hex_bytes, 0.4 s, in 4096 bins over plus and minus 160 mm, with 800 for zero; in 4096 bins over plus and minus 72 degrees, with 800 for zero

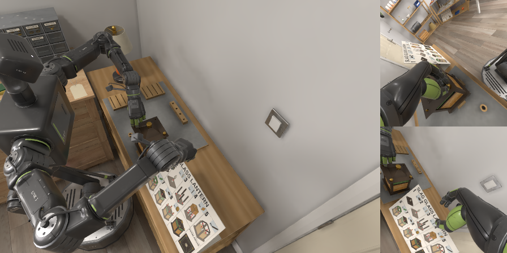R 12 697 400, 0 100 1, 51 -1 86, 41, tips 15 19 124, 24 75 126, 6 75 125, -10 41 66, -22 39 59. L -204 914 726, 0 100 0, -26 0 97, 2, tips 16 -39 124, 23 -55 125, 6 -56 124, -10 -40 66, -21 -39 59. Base. Camera 1130, 6 78 62, 100 -8 0

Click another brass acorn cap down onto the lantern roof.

80080080080080080091B800800800800800800800800800800800800800800800808800824800800800F547F17FE7FE800800800800800800800800800800800800800800800
